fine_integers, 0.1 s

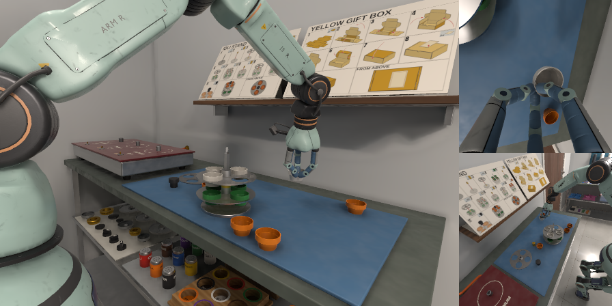R 592 -111 118, 27 20 -94, 90 -40 17, 1, tips 0 -8 146, 8 5 147, -8 3 146. Base. Camera -63 -448 291, 72 68 -17, 69 -72 2
59188,-11067,11832,-25602,-17156,-5271,130,0,-822,14568,812,483,14680,-756,337,14593,0,0,0

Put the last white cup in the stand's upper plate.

54731,-9244,14118,-25521,-17430,-4732,0,0,-313,14314,-286,-153,13960,39,130,14196,-1,-7,-1
